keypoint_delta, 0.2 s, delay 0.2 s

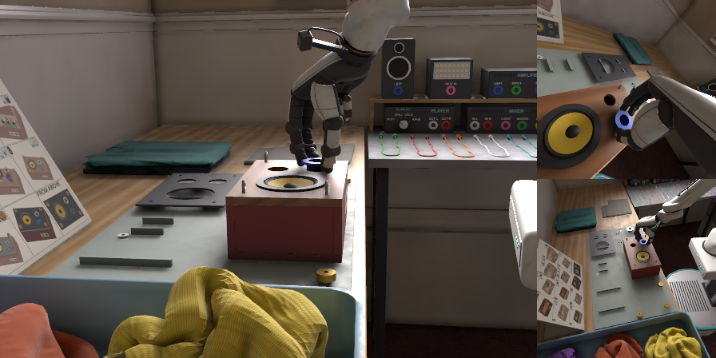R 79 219 1092, 0 100 2, -44 -2 90, 42, tips 22 35 176, 34 97 178, 9 98 178, -14 60 79, -31 60 73. Base. Camera 347, 0 23 97, 100 2 0

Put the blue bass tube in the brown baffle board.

R499496501503501496499500506t500498500i500502500m500502500r500499500l501500500 B500500500
